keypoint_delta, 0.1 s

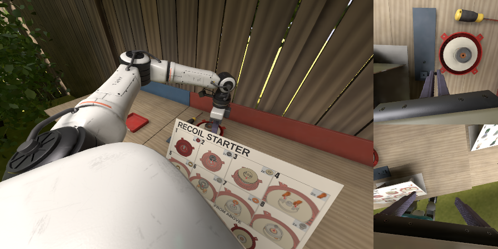R 363 155 7, 0 100 0, 59 0 -81, 128. L 132 425 439, -2 100 -1, 38 2 92, 10. Base. Head 54 39. Camera 519, 0 63 77, 100 0 0

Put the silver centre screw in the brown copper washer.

R500500500 L499499549493501494507501510 B500500500
